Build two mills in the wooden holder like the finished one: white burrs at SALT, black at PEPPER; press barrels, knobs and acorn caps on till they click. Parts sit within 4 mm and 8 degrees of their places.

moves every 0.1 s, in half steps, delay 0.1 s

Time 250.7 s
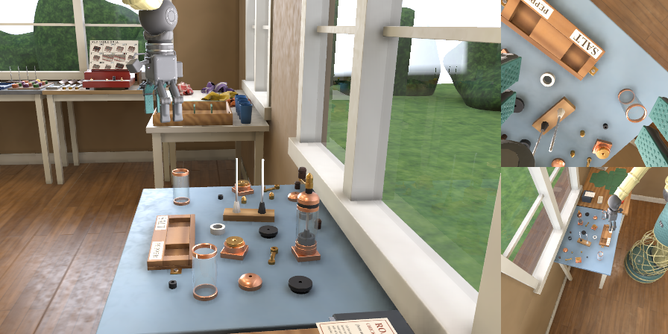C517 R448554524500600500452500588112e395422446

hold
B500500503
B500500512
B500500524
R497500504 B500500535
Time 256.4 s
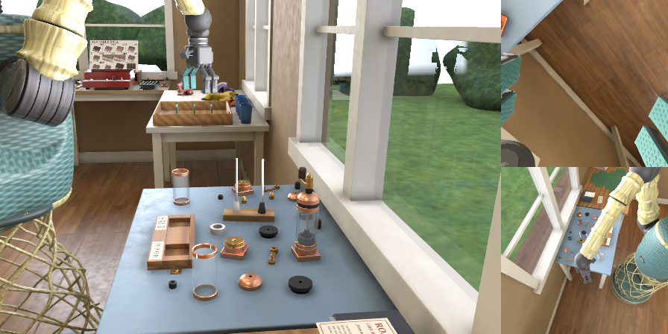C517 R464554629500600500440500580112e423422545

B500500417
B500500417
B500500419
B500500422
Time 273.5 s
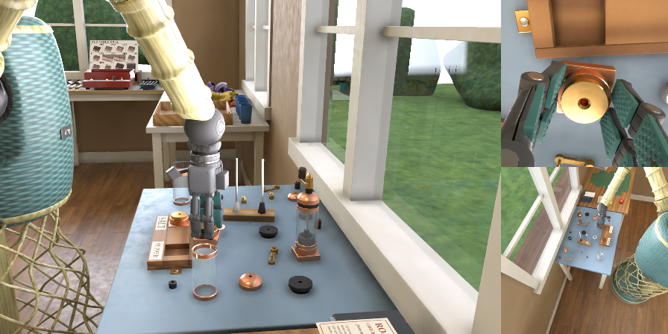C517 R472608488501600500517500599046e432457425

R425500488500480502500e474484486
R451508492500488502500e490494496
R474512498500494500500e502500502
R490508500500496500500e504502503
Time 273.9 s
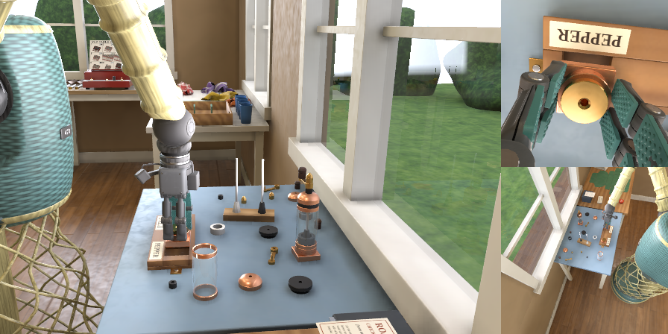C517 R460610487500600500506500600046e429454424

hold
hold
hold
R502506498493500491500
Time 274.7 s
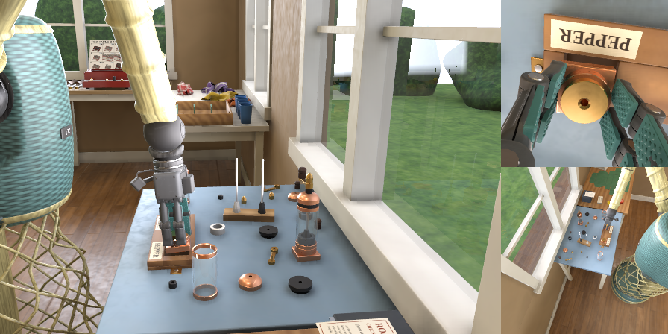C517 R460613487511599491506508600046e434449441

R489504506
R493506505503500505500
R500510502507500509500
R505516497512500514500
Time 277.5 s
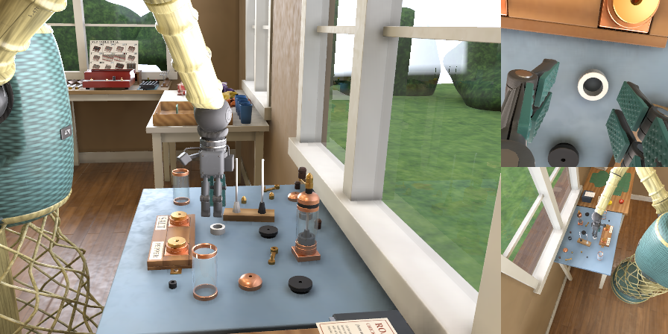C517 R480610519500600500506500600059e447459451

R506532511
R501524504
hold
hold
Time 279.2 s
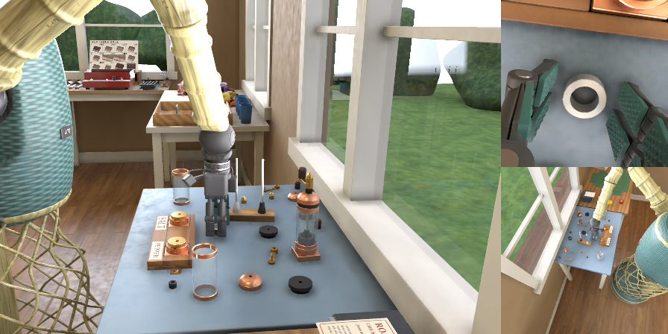C517 R481623521500600500506500600059e454466458

R500500500500498500460
R500500500500500500460
R500500502500500500461
hold
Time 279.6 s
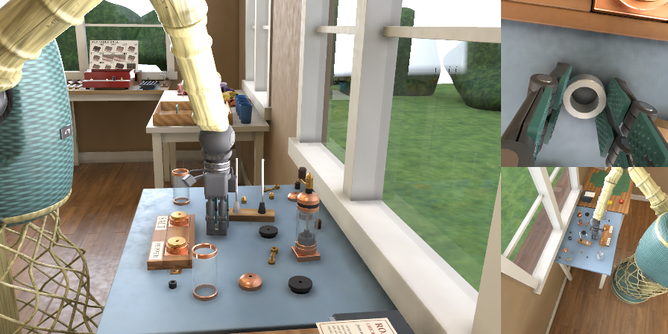C517 R481623521500600500505500600036e454466458

hold
hold
hold
R494482501
R486462502
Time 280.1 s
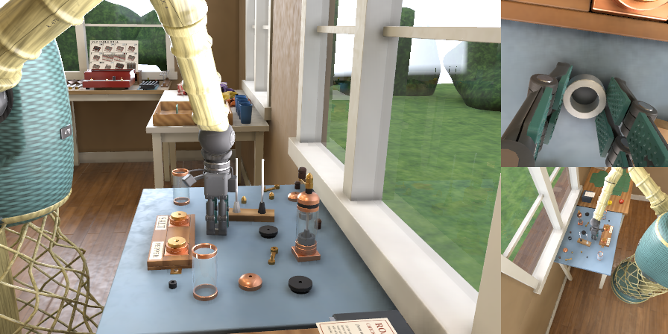C517 R480622521500600500505500600036e454465458

R467440503e463456480
R450430506e453448478
R438436508e452448486
R434452509e460454497
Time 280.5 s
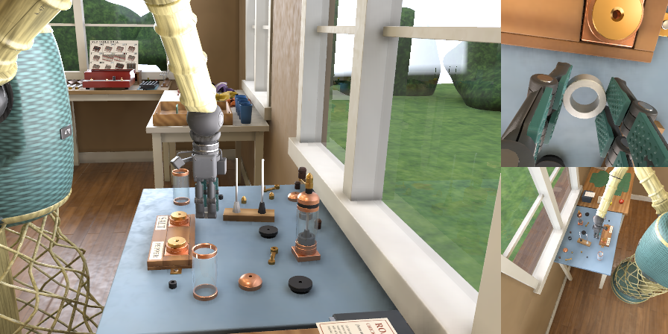C517 R471608522501600500505500600036e444454455

R434476509e471464514
R436498510e483474530
R448514508e496488534
R469520505e505496529
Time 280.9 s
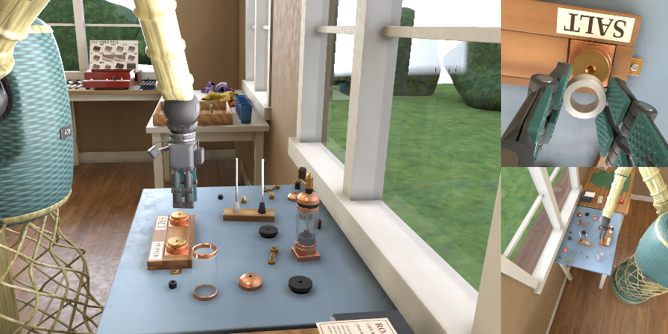C517 R457606523500600500505500600036e440448461

R486514502e505502517
Re501502504
hold
hold
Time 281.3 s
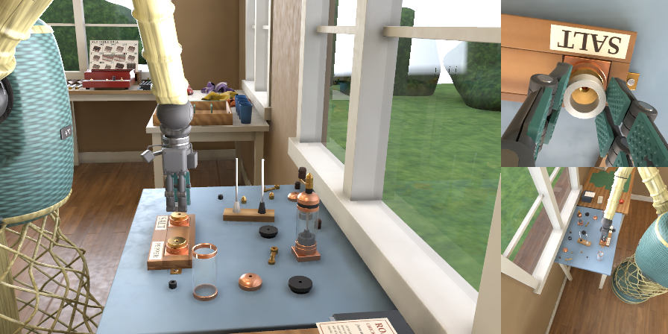C517 R455608523500600500505500600036e441448463

R502510502
R502518502
R500520502
R500514500
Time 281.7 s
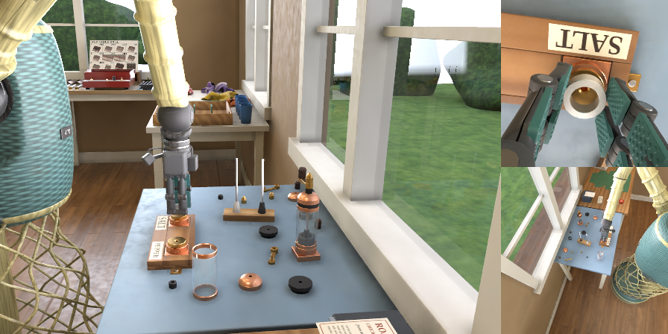C517 R456611524500600500505500600036e442449466

R500508500
hold
hold
R500504500500500500523
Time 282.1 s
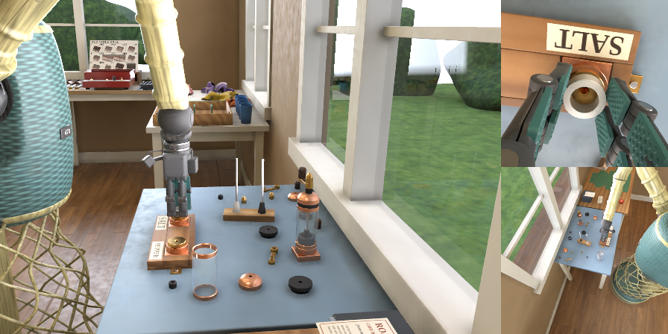C517 R456612524500600500505500600036e443450466

hold
hold
hold
R498490502e496496487
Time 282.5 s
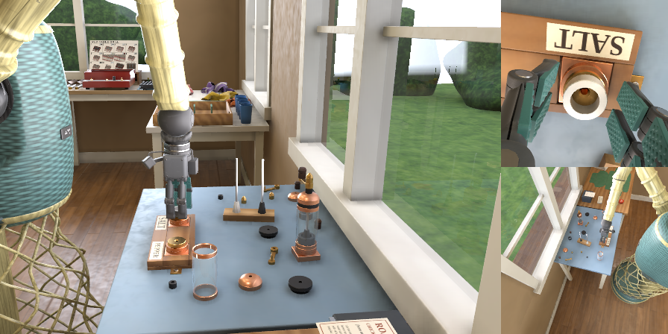C517 R456612524500600500505500600059e443450467

R500472502e486490473
R508454503e477484458
R519440509e474486449
R534432518e476492447
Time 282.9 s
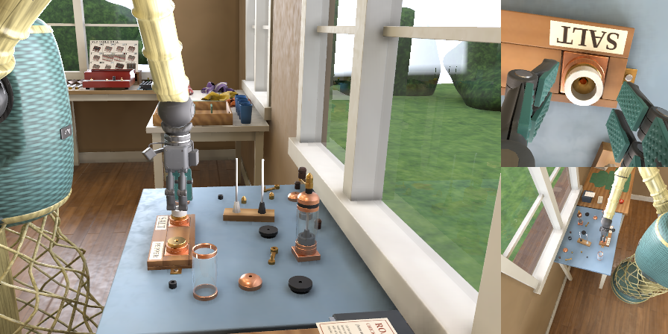C517 R458603525500600500505500600059e439447459

R550426527e481496452
R564422533500498500500e488502462
R569424536e496504473
R573430536
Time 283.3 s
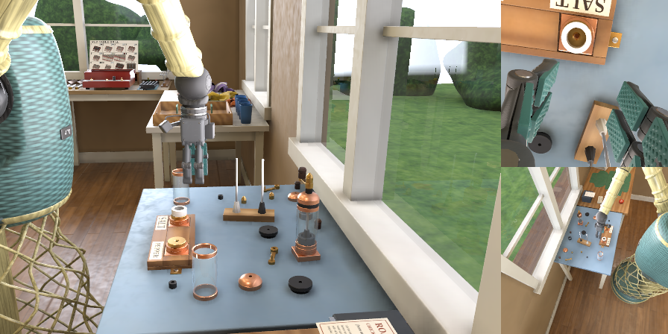C517 R470587531500600500504500600059e436447451

R579434537502498500500
R583442536e516514503
R590452533500498500500e524520512
R594468532500498498500e533526522
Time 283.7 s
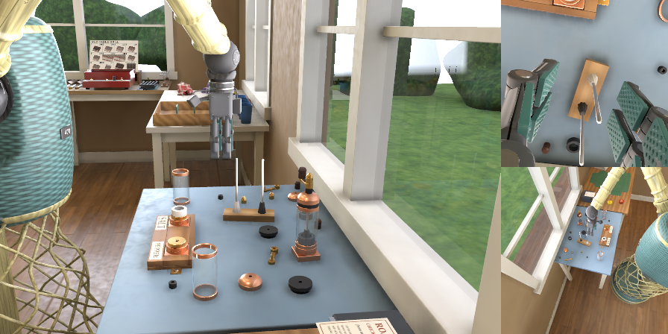C517 R488574538500600500503500600059e439450451

R596488530500498498500e540534527
R598508522500496498500e546542530
R599528516e549550532
R595544512500498498500e554556531
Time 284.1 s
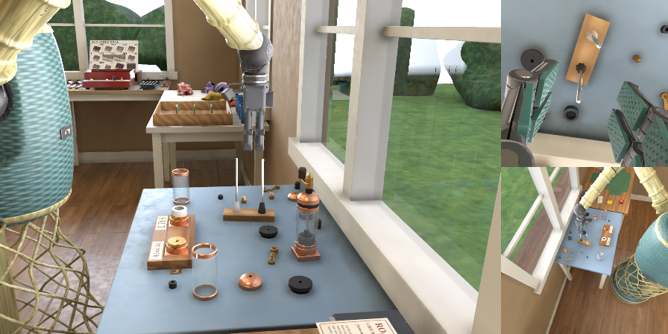C517 R509574543500600501500499600059e449459457

R592558509500498498500e554562531
R586566504e552564531
R581574503498498498500e548568530
R571580502e546570528
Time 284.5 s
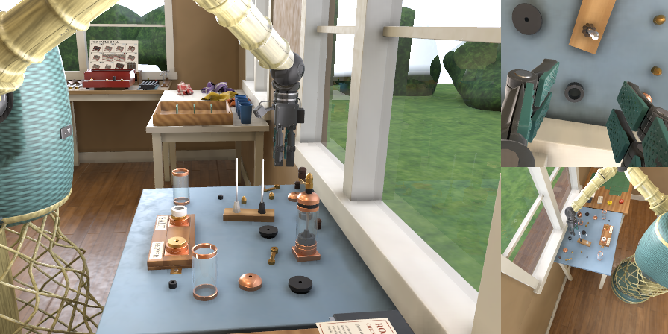C517 R528588545500600500499500600059e460473464

R563588500500498498500
R553590501
R538590500501498496500
R522576502e522550516
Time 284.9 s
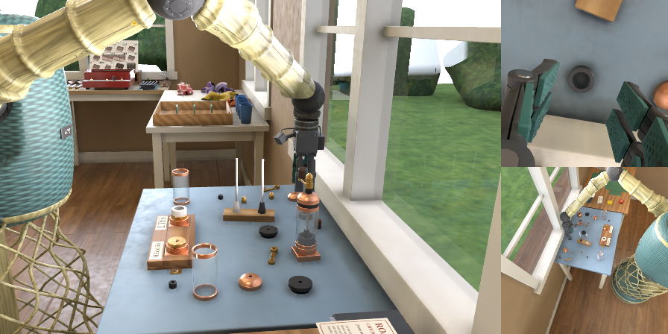C517 R540608545500600501498499600059e468488469

R508554501e515538507
R502532498e508520501
R500514498e504506503
hold
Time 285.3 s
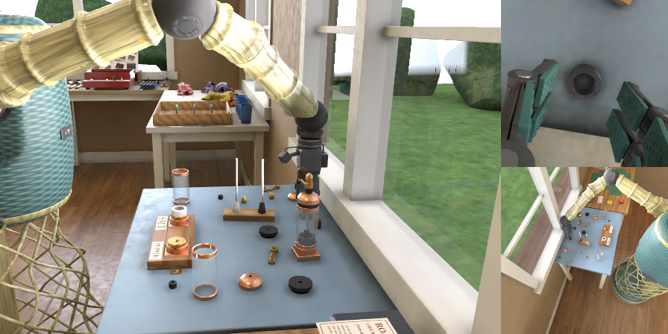C517 R541614545501600501498499600059e471493470

hold
hold
R498510500
R498522500500498502500
R500532500
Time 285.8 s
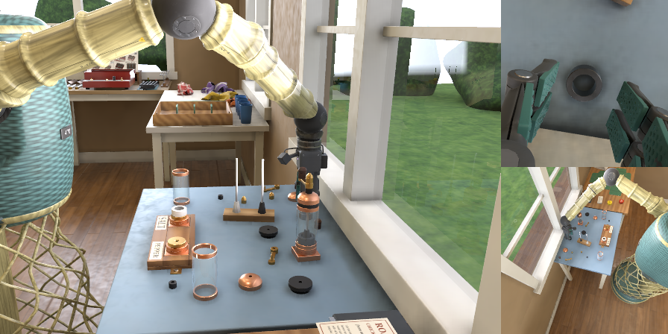C517 R540616545501600501498499600059e471495471

R502532500
R500524500
R498514500
R498506500
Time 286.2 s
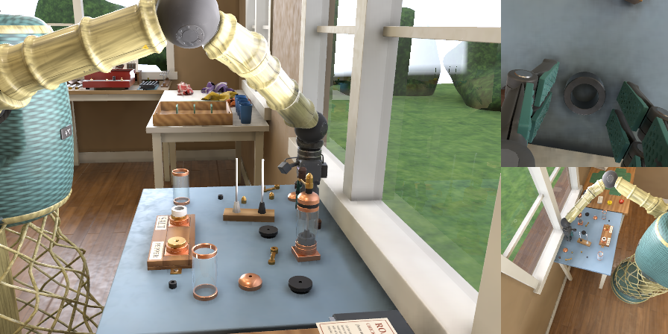C517 R541622545500600501497499600059e472498472

R500502502
hold
R500498502498500500460
R500498500498500500460
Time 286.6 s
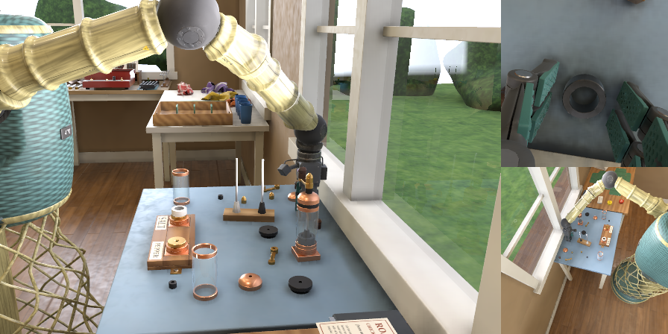C517 R541622545500600500497499600059e472498472

R500500500500500500460
R500500500500500500461
hold
hold
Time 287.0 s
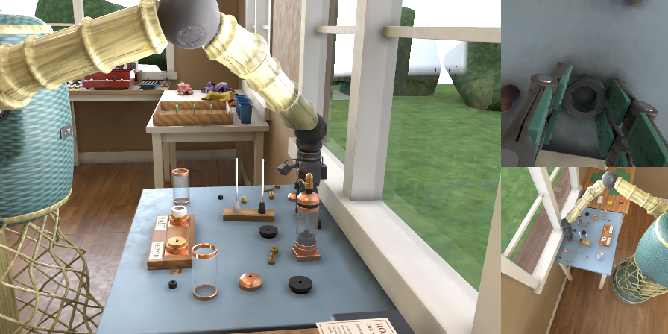C517 R541622545500600500497500600036e472498473

hold
hold
R498480500
R498458498e490478484
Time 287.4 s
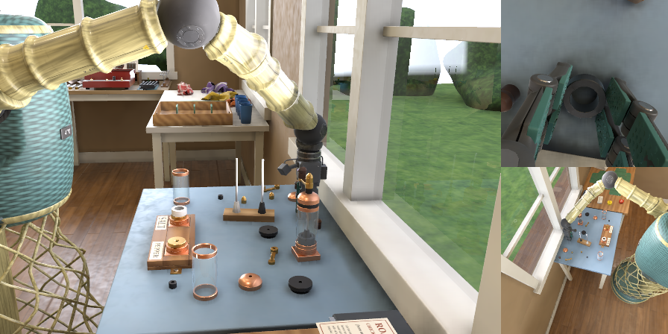C517 R540621545500600500497500600036e472497473

R497432495e485466477
R493418493
R485410483
R476412476
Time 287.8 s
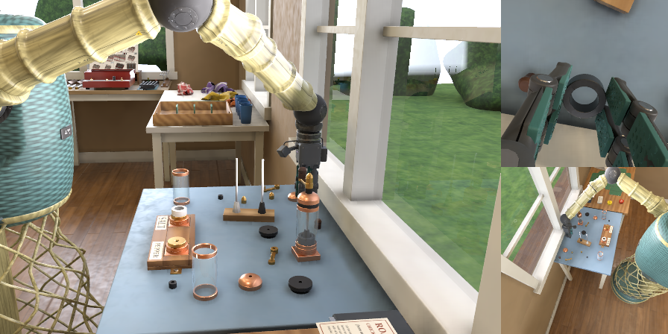C517 R539605543501600500497500600036e467486468

R467426466e467446452
R461444455
R451468443
R440482435
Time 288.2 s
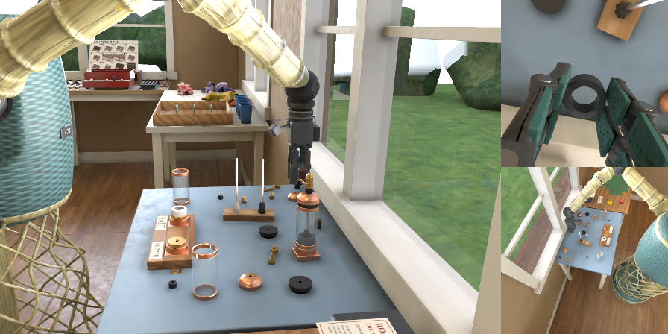C517 R530592534501600500497500600036e460475457

R429498429e459468428
R425508427e459476426
R423516428
R422514432
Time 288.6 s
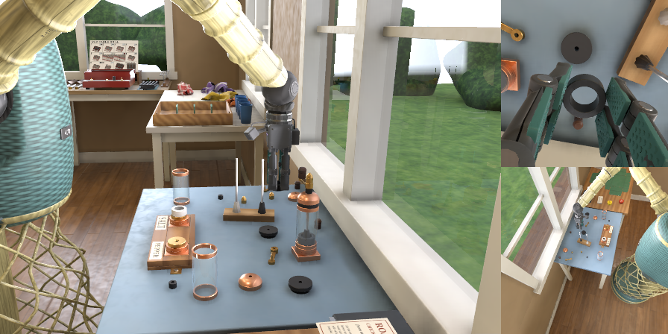C517 R515594518501600500497500600036e451468442

R417514436e457476440
R415514437
R414516441
R412516445e456480450
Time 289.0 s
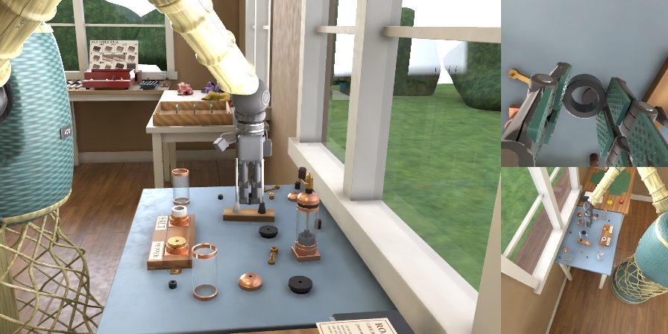C517 R497597505501600500497500600036e441463431

R409516451500500502500e455484452
R407516450e454482458
R408516453e457480465
R408518456e461482467
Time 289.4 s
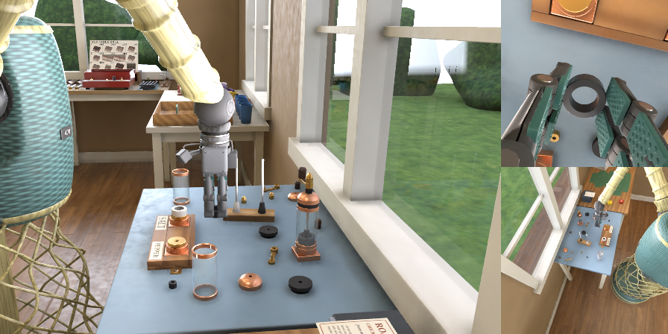C517 R477601494501600501497499600036e431459421

R415524462e469488477
R428526468e478492484
R451526480e493500493
R473524490
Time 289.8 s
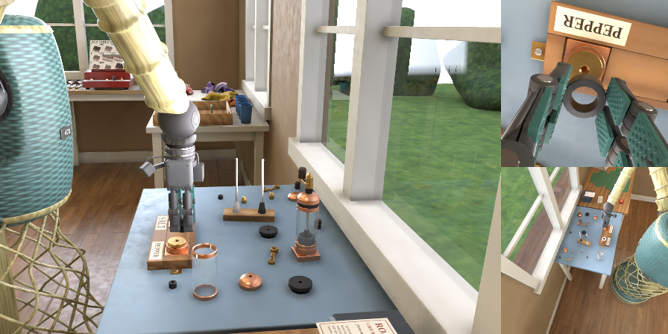C517 R461606487501600501496499600036e426457417

R490516496
hold
hold
hold
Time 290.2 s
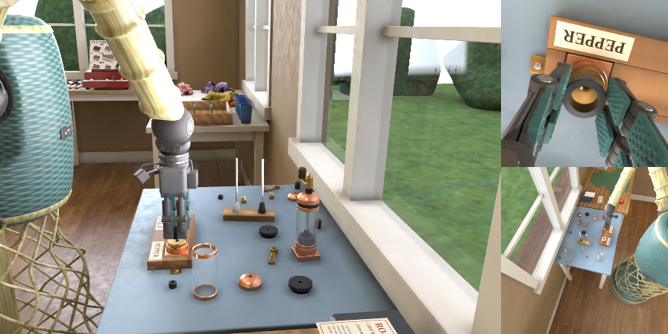C517 R460608486500600500497500600036e427457418

R500508502
R500518502
R500520502
R500514500
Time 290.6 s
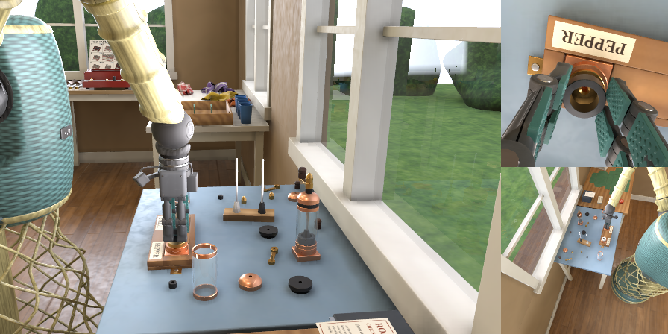C517 R460611487500600500497500600036e430459420

R500506500
hold
hold
R500504500500500500523
hold
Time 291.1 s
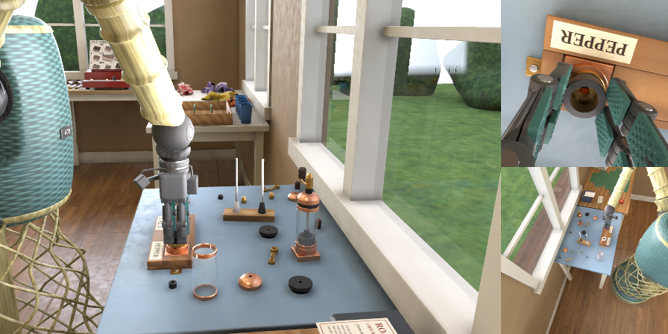C517 R460611487500600500497500600036e430459420

hold
hold
hold
hold
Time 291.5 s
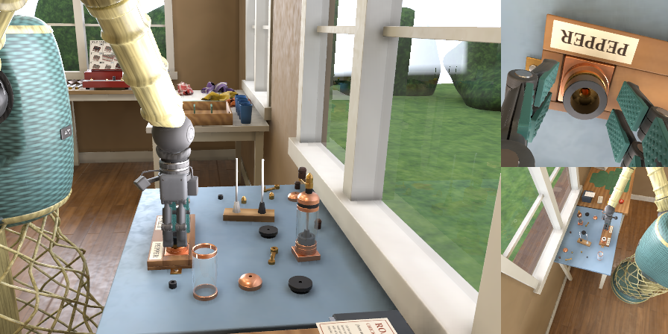C517 R460612487500600500497500600059e431459420

R500490500
R500472502
R504454511e472484485
R513446522e477484492
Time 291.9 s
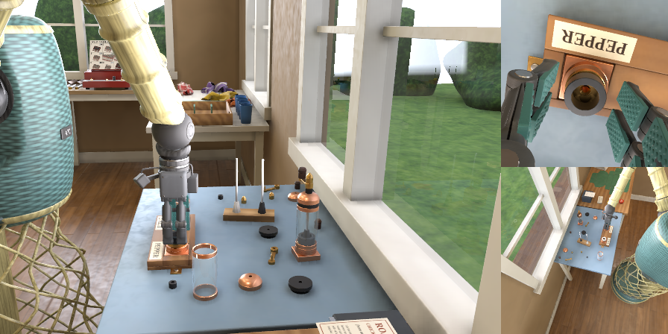C517 R460608487500600500497500600059e427457418

R526446541e490482511
R540446565e509484532
R549446581500500500494e521486544
R553448586e526488551
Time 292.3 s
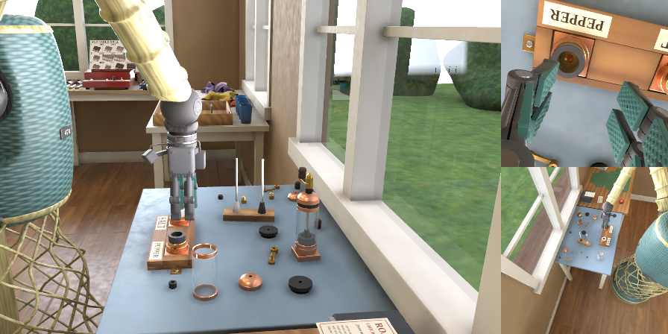C517 R467596497500600500496500600059e428453424

R553452586500500500478e528492553
R552454588e530496554
R554452588502500498487e530496554
R554452588e527496555
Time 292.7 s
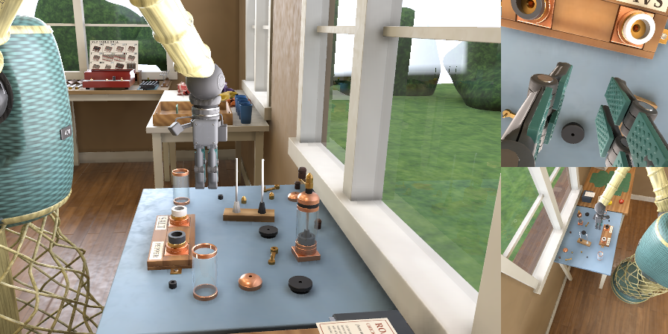C517 R478586516500600500497500600033e434451436

R555454586e527500557
R553456586e529502559
R550462579e527504557
R542476568e526508551
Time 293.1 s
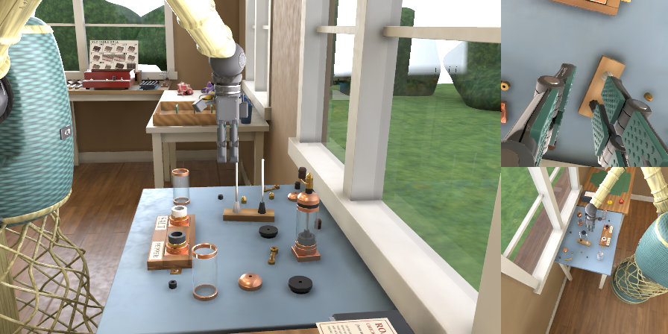C517 R490576534500600500497500600029e440452449

R530490550e522510540
R519506530e518510527
R508512513e512508514
hold
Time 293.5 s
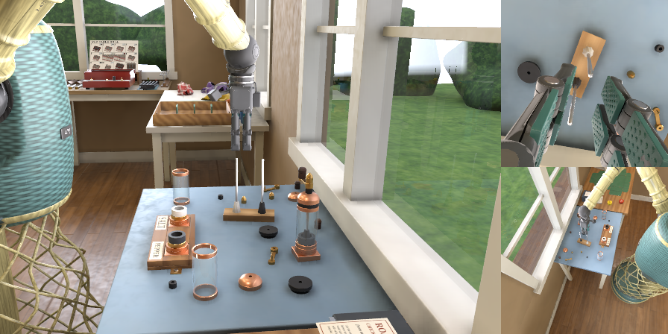C517 R495575544500600500497500600029e444454456

R500500500
hold
hold
R500514500
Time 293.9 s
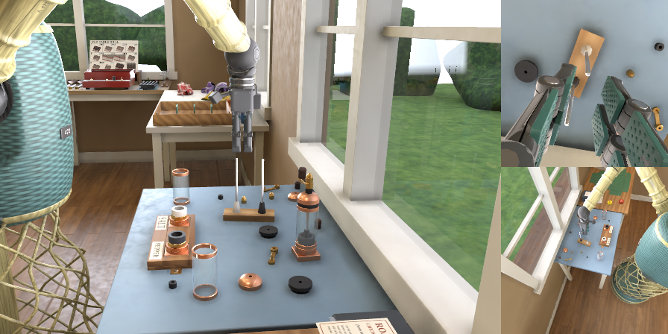C517 R496575544501600501497500600029e444454456

R500528502
R500538502
R500542500e516518511
R500544500e518520511
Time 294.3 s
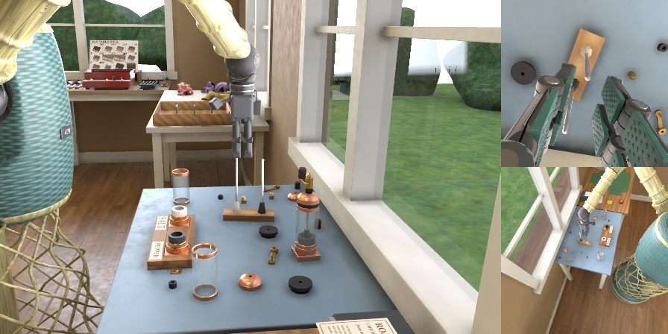C517 R496581544501600500497500600029e447456458

R500540500e516518511
R500530500e513512510
R498520500e509508508
R498510500e505504505
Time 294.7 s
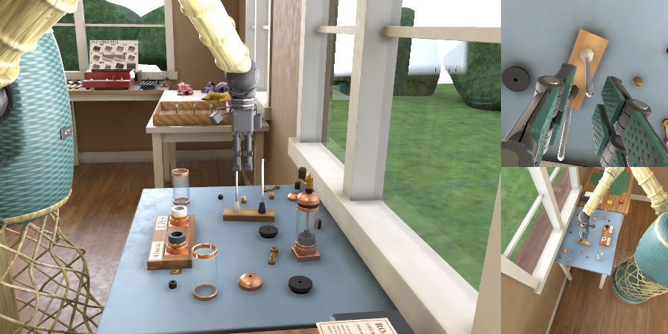C517 R496589544500600501497499600028e450459460

Re502502502
hold
R500498502498500500471
hold
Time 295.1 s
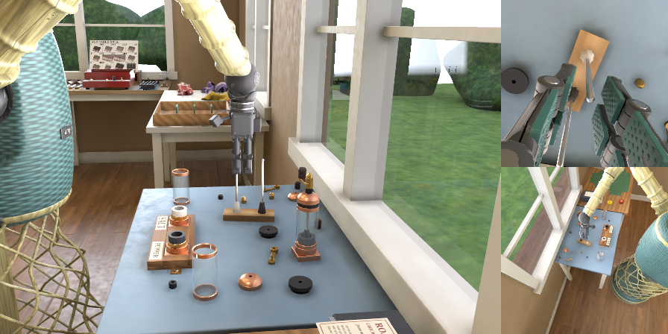C517 R496590544501600500497500600029e450459460

R500500502500500500500
R500500500
hold
hold
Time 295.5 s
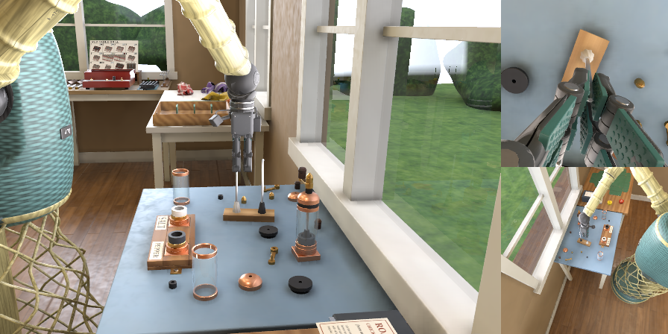C517 R496590544501600500497500600005e450459460

hold
hold
R500480500
R498460500
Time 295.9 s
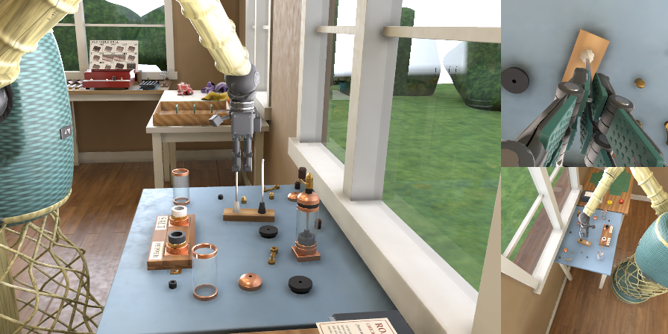C517 R496589544501600500497500600005e449458460

R490446496e477480478
R483444491e472478471
R469452481e467472468
R450466473e461470465
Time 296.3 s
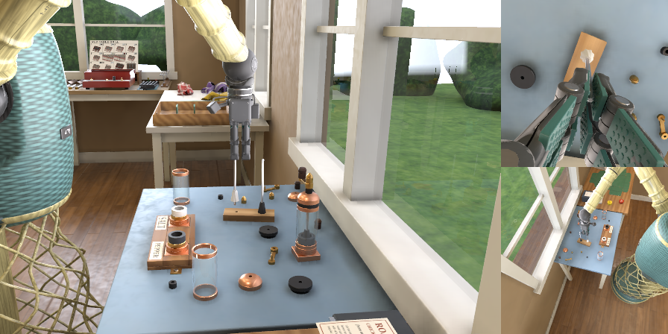C517 R493578542501600500497500600005e443453455

R431476462e454468458
R416482454e447466453
R409484451e443466450
R407488450e443470450
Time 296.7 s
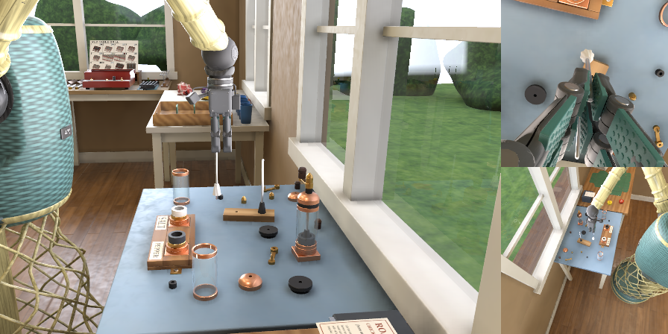C517 R478574534501600500496500600005e432445445

R418494456e450476457
R433500463e461484465
R455508476
R476514488
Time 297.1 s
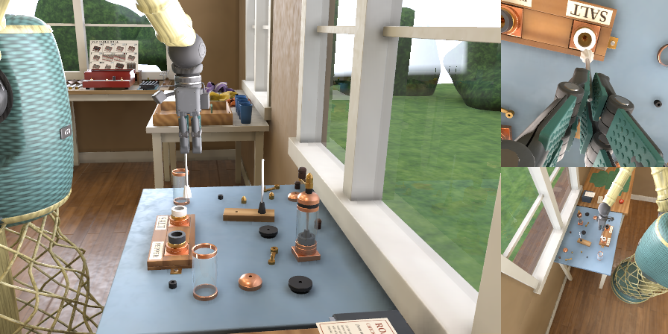C517 R461573525501600500496500600005e423441438

R492510497
R498504500
hold
hold
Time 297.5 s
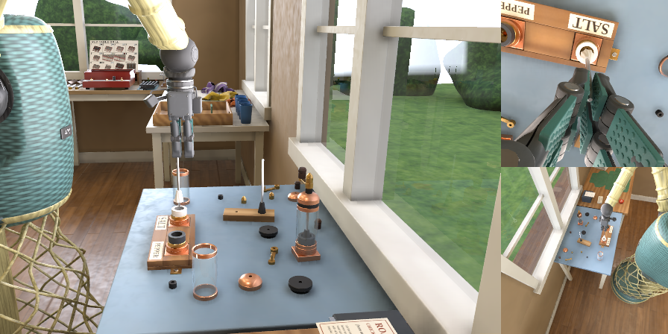C517 R459575524501600500497500600005e423441438

R500512500
R500526500
R500526500
R500518502
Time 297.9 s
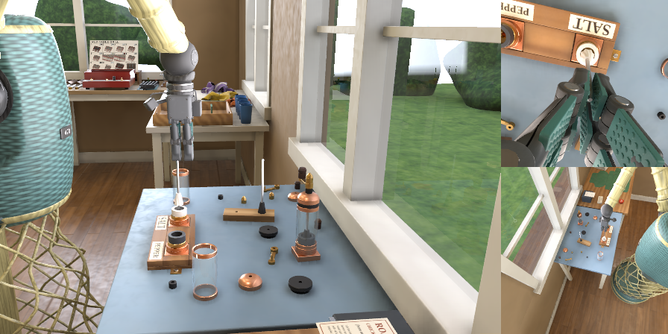C517 R459578524501600500497500600005e425442440

R500516500
R500518500e513510504
R500520502
R500518500
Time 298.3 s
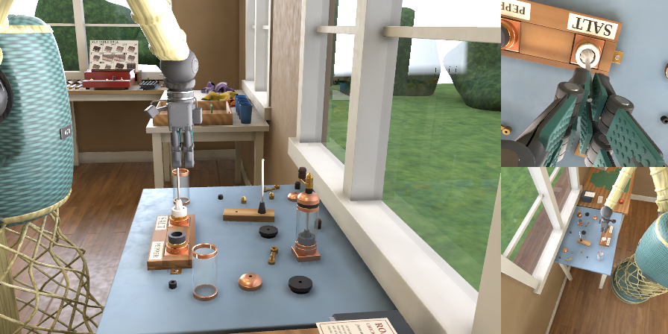C517 R459582524501600500497500600005e428443442

R500510500
hold
hold
hold
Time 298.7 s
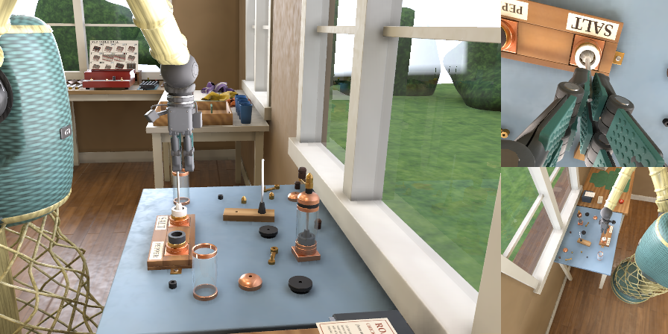C517 R459583524501600500497500600005e428443442

R500504500500500500522
hold
hold
R500498502
